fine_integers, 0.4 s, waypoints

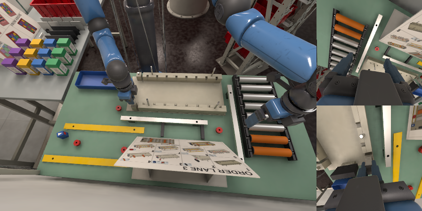R 445 -104 104, 0 0 -100, 98 -21 0, 17. L 681 369 251, 0 0 -100, 0 -100 0, 94. Base. Camera 801 23 730, -44 0 -90, 13 99 -6
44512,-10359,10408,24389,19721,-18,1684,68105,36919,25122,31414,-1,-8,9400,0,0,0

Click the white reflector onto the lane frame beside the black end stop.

44500,-10345,9376,24388,19723,-23,914,68109,36901,25126,31414,-1,-3,9400,7,-15,-3
